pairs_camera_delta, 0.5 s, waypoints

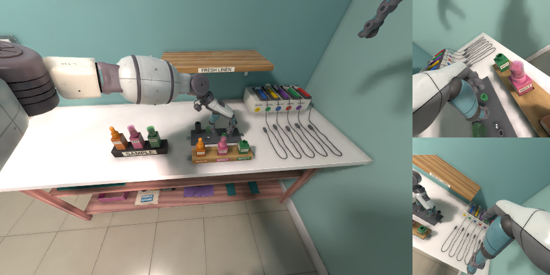R 422 -225 300, 0 71 71, -10 -71 70, 119, tips 21 -14 152, 30 130 154, 6 130 155. L 76 -37 682, 0 71 70, -100 6 -7, 50, tips 21 -23 153, 33 -92 155, 9 -93 154. Base. Head -5 45. Camera 518, 0 -70 -71

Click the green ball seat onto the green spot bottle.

R: position x=-1 y=+0 z=-1 rotation rx=+0.1 ry=-0.1 rz=+0.1 index index_x=+0 index_y=+0 index_z=+0 middle middle_x=+0 middle_y=+0 middle_z=+0 | L: position x=+14 y=+3 z=+7 rotation rx=+0.6 ry=-0.3 rz=-0.3 grip=+1 thumb thumb_x=+0 thumb_y=+0 thumb_z=+0 index index_x=+0 index_y=+0 index_z=+0 middle middle_x=+0 middle_y=-1 middle_z=+0 | base forward=+0 left=+0 turn_left=+0.0
